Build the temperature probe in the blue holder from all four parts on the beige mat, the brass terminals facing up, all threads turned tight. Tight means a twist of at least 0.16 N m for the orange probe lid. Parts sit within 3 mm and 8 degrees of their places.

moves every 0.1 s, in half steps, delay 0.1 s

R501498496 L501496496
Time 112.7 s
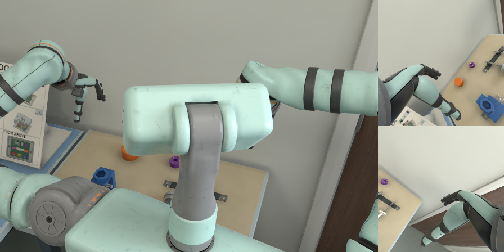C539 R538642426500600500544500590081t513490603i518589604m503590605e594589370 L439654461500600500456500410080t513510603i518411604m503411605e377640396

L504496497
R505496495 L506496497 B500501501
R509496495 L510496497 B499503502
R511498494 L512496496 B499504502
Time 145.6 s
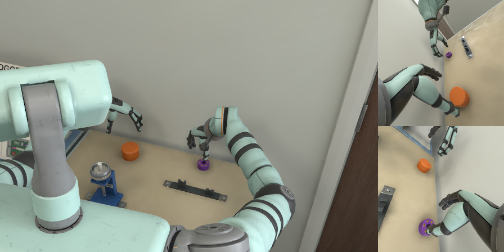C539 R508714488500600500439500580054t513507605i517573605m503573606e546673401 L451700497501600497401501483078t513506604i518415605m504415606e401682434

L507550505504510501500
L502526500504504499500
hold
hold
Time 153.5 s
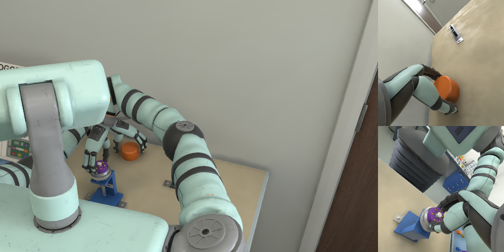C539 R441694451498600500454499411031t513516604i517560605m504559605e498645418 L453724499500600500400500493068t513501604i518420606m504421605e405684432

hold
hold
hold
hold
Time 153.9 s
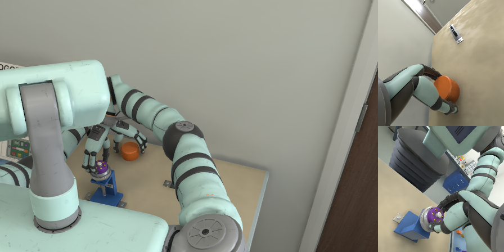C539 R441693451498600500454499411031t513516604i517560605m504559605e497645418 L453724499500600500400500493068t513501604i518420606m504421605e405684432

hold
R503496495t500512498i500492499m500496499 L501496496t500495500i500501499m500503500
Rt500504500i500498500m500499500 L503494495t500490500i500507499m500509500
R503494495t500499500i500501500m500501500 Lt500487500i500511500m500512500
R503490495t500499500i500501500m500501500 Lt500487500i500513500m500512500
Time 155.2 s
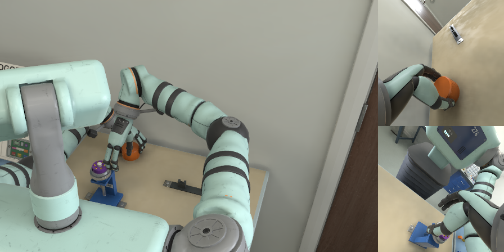C539 R460683445498600501454500411050t512508605i518570605m503570606e521642419 L454723499500600500400500493049t513491604i518430605m503429605e405684432

R594498464 L499474496i500514499
R594498464e584508468 L499452492500498500500
R590498467 L495434479500490500500
R584498470 L491424463500480500500
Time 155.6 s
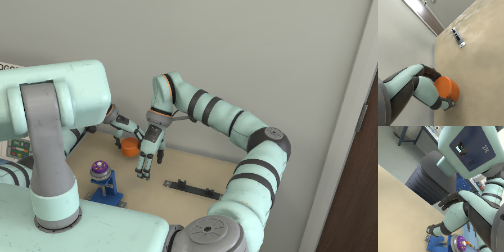C539 R478683439497600501453500412050t512508605i518570605m503570606e542644413 L453719499500600500400500492049t513491604i518430605m503429605e404684432

R569498474 L486420447500470500500
R548498481 L485422436500464500500
R525498488 L482426430498460500500
L481430428498456500500e475522479
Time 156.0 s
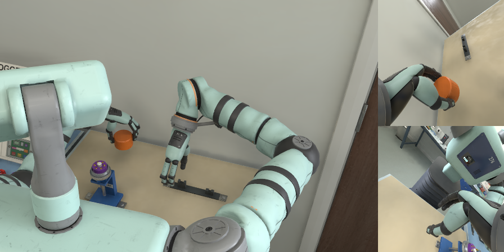C539 R494683433497600501453499412050t512508605i518570605m503570606e554643406 L451700486500600501405500468049t513491604i518430605m503429605e398691426

L481434424498454500500e475516483
L480438420498452498500e468506490
R500498498 L479446414496450499500e461498498
L477456412498448500500e437478513
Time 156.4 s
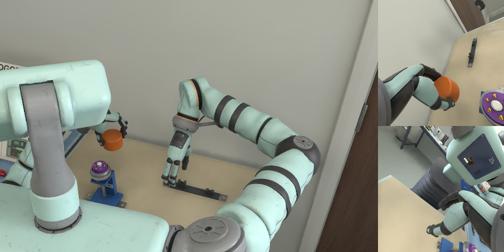C539 R494683433498600500454499411050t512508605i518570605m503570606e555642405 L446687470500600501423501437049t513491604i518430605m503429605e391695422

L477474412498448500500e415456525
L480494418496452501500e412438531
L486518445496468501500e443468510
L492532475498486500500
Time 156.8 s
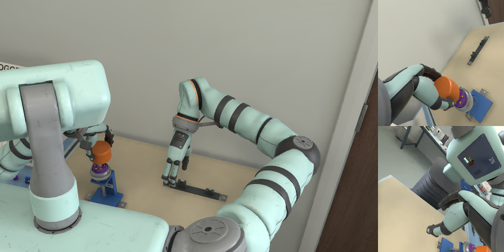C539 R494683433498600500454499411050t512508605i518570605m503570606e555642405 L442684452500600501450501413049t513491604i518430605m503429605e375687426

L499522492
L501506496498500500500
Lt502478497m501509499
hold
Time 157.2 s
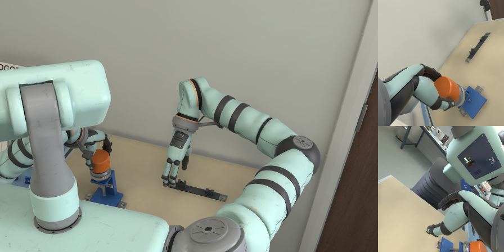C539 R494683433498600500454499411050t512508605i518570605m503570606e555642405 L442688451500600500453500412049t513491604i518430605m503429605e372689423

hold
hold
R500498498 L500496498
R498498500
hold
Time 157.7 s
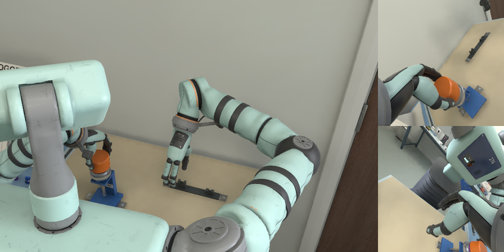C539 R494683433498600500454499411050t512508605i518570605m503570606e555642405 L441688451500600500453500412049t513491604i518430606m504429605e372689424

hold
hold
L500498498
Le504506489
R500500498e495496497 L502498498e505504481
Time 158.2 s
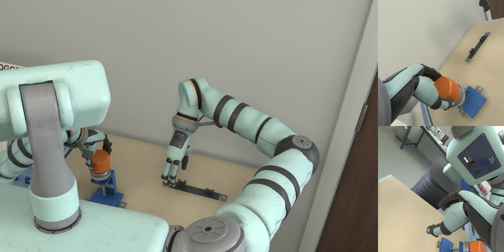C539 R494684434498600500454499411050t512508605i518570605m503570606e554642406 L441688451500600500453500412049t513491605i518430606m504429605e372689423

Re493490495 Le504500473
Re491484493 L499498496e503498465
Re491480493 Le500494462
Re489478492 Le498486462
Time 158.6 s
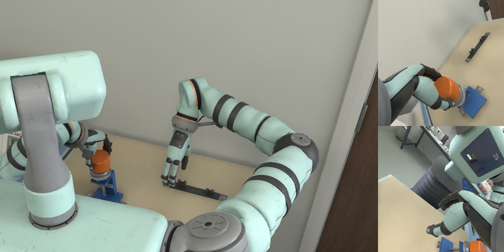C539 R494684434498600500454499411050t512508605i518570605m503570606e553640405 L441688451500600500453500412049t513491605i518430606m504429605e373689418

Re489478492 Le497480462
Re487476492 Le493476463
Re487478492 Le491472467
R499498496e487478492 Le492470471
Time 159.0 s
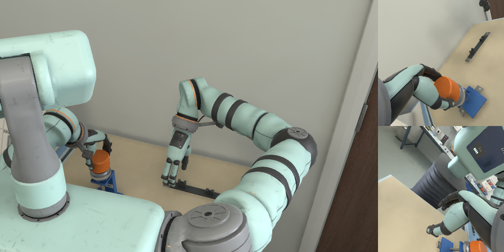C539 R494684434498600500454499411050t512508605i518570605m503570606e551635403 L441688451500600500453500412049t513491605i518430606m504429605e372685410

Re487478494 Le492470473
Re487480496 L500496498e493472479
R500496498e489482496 Lt503478496i498513498e493474483
Re492486497 Le494478487
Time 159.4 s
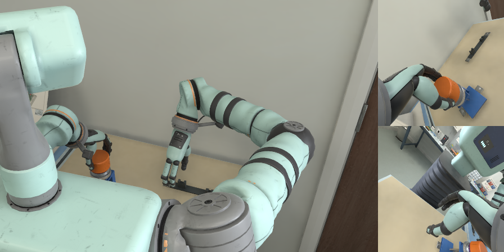C539 R494684433498600500454499411050t512508605i518570605m503570606e549630401 L442688451500600500453500412049t513491605i518430606m504429605e370678404

hold
Re496494499 L499496496e497492496
hold
hold
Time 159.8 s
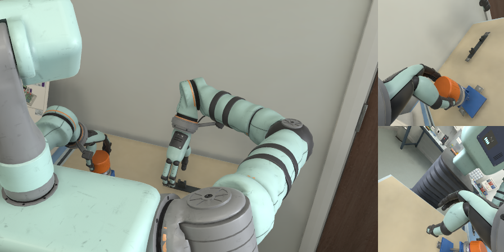C539 R494684434498600500454499411050t512508605i518570605m503570606e547628400 L441688451500600500453500412048t515491604i517430605m504430605e369675402

L502496498t499478497m500508499
hold
hold
L500502498
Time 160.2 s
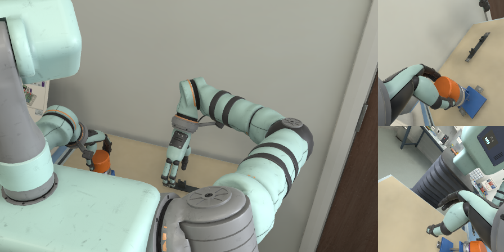C539 R494684434498600500454499411050t512508605i518570605m503570606e547628400 L442688451500600500453500412049t514491605i517430605m503430605e369675402

L498508498
L498510498t500480497i500512499
L500508498500502498500
L500504498500510498500
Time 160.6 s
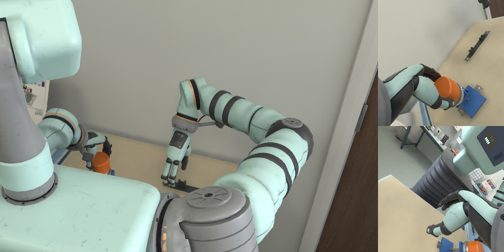C539 R494684434498600500454499411050t512508605i518570605m503570606e547628400 L441690451500600500453500412049t513491605i517430605m503429605e369675401

L500500498500524500500
L498498498500544500500m501507499
L498498498500564500500t500481497
L498498498500586500500e464458528
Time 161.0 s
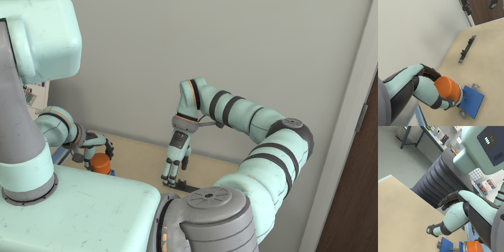C539 R494684433498600500454499411050t512508605i518570605m503570606e547628400 L441691450500600500432500426049t513491605i517430605m503429605e364672402

L498498498500600500500
L498498498500604498500e494460541
L498498498498606498500
R502496498 L498498498498606500500e534468552
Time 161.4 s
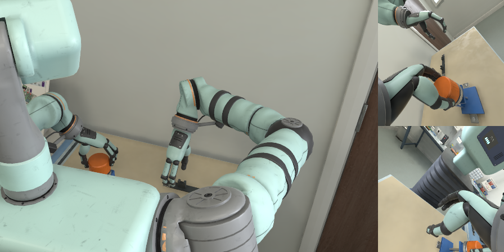C539 R493684434498600500454499411050t512508605i518570605m503570606e547628400 L441691450500600500400500491049t513491605i517430605m504429605e359663410

L498498498500606500500
L498498498500608500500
L498498500500608500500
L498498500500606500500
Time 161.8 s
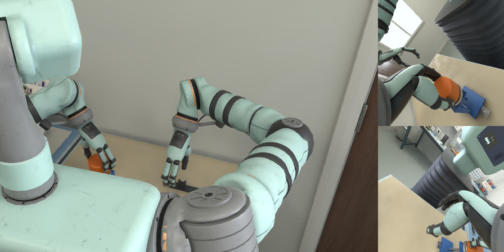C539 R494684434498600500454499411050t512508605i518570605m503570606e547628400 L441691451500600500425500566049t512491604i517430605m503429605e367655421

L498498498500606502500e577462545
L500498500500608502500
L500498500500606502500e571446540
L500498500502606502500e562430537
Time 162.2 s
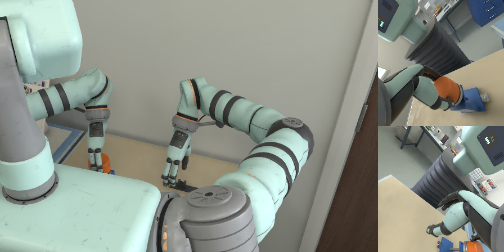C539 R494684434498600500454499411050t512508605i518570605m503570606e547628400 L441691451501600500495500600049t512491604i517430605m504429605e382647431

L500498500502606502500e557426532
L500498500500606502500e554432522
L500498500500606502500e545442516
L500496500500604500500e532450512
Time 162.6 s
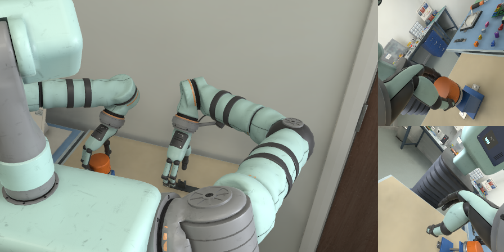C539 R494683433498600500454499411050t512508605i518570605m503570606e547628400 L441691451500600500569500573049t512491604i517430605m504429605e394632438

L500498498500604500500e519464507
L500498498500604500500e505482503
L500498498500602500500e488498500
L498498498500588500500
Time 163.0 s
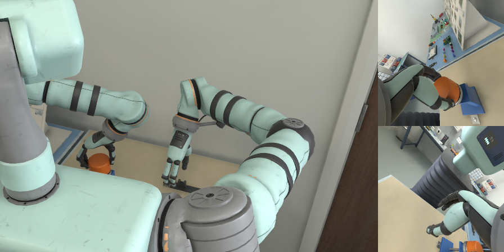C539 R494683434498600500454499411050t512508605i518570605m503570606e548628400 L441691452500600500600500502049t512491604i517430605m504429605e398624440

L498498498500568500500
L500498498500538500500
hold
hold
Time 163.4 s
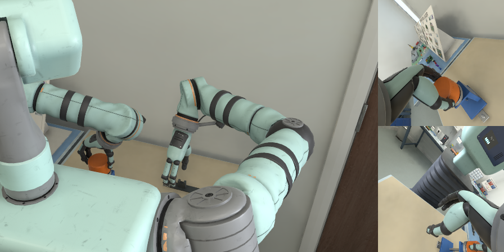C539 R494683433498600500454499411050t512508605i518570605m503570606e547628400 L441691451500600500592500461049t513492604i517430605m504430605e393627439

Lt501485498i500508499m500505499
L498498498500496500500t500495500i500503500m500502500
L498498498500490500500t500501500i500499500m500499500
L498498498500480500500t500501500
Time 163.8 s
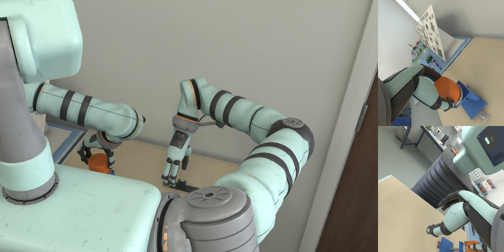C539 R494683434498600500454499411050t512508605i518570605m503570606e547628400 L441691451500600500593500463050t512493604i518430605m503429605e393627439

L498498498502460500500t500501500i500498500m500498500
L498496498502438500500t500502500i500497500m500497500
L498496498500418500500t501505500i500494500m500494500
L498496498500402500500t501506500m500495500
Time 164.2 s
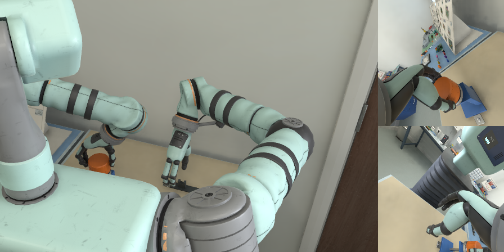C539 R494683434498600500454499411050t512508605i518570605m503570606e547628400 L441692452500600501600500491054t512495604i518428605m503427605e397623440

L498496498500396500500t501504500
L497498496500396498500t500501500
L497498496500394498500
L497498496500394500500t500499500
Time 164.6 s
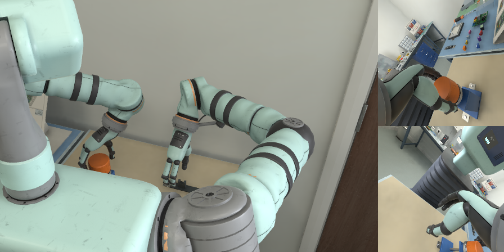C539 R494683434498600500454499411050t512508605i518570605m503570606e547628400 L441692451500600501571500570064t513500604i517423605m504423605e399619440

L497498496500396500500
L497496496500396498500
L497496496500394498500
L497498496500394498500e420500489
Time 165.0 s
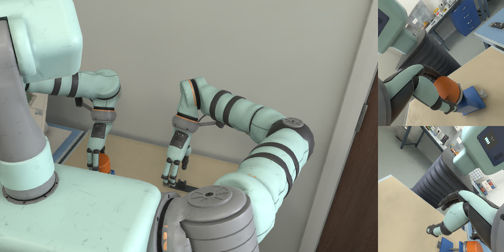C539 R494683434498600500454499411050t512508605i518570605m503570606e548628400 L441691451499600500498500600063t513499604i517423605m504423605e389620440

L497498496500396498500
L499498494502396498500
L499496496502394498500e422482475
L499498496502394498500
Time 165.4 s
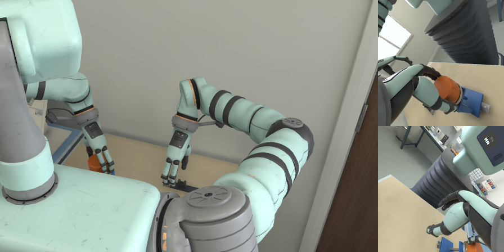C539 R494683434498600500454499411050t512508605i518570605m503570606e548628400 L441692451499600500427499568063t513499604i517423605m504423605e371619437

L499498496502396500500e455452482
L501498496502400498500
L503496495501428496500
L505494493501458496500e538430511
